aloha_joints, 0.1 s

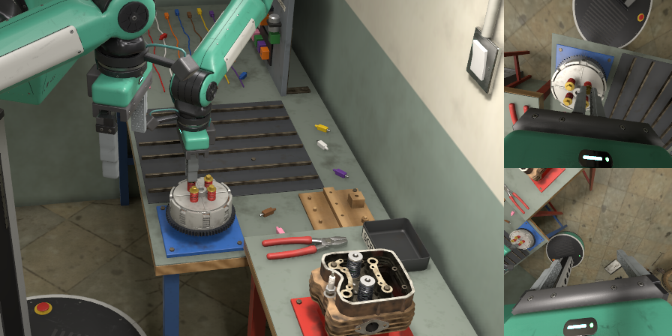R joints 156 82 -131 124 -70 105 -139, 394 -424 502, 0 0 -100, 0 -100 0, 110. L joints 81 23 -116 122 -114 70 -49, 368 50 134, -1 0 -100, -43 90 0, 9. Torso joints 769. Base. Camera 728 -1354 1138, -14 82 -56, 98 20 5
[1.407, 0.403, -2.027, 2.130, -1.996, 1.220, -0.860, 0.08, 2.715, 1.426, -2.285, 2.158, -1.215, 1.841, -2.417, 1.00, 0.769, 0.000, 0.000, 0.000]

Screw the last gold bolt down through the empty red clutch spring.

[1.472, 0.368, -2.100, 2.133, -1.984, 1.151, -1.288, 0.00, 2.714, 1.428, -2.287, 2.160, -1.217, 1.840, -2.417, 1.00, 0.770, 0.000, 0.000, 0.000]
